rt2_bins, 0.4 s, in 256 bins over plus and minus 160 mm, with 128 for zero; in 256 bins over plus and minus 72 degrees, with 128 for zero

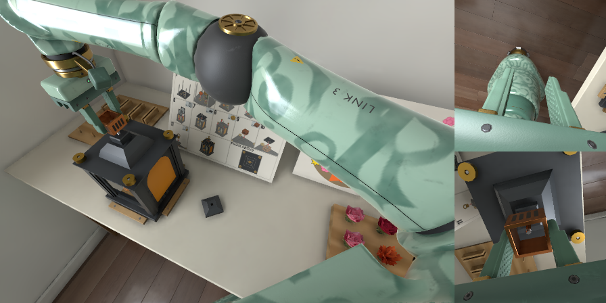R 546 103 285, 0 0 -100, -72 70 0, 41. L 299 369 198, 0 -1 -100, 77 -63 0, 40. Base. Head -20 51. Camera 148 -27 582, 59 -22 -78, -35 -94 0

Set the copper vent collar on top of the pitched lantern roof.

0 128 128 124 128 128 128 188 128 128 128 128 128 128 162 128 128 128 128 128
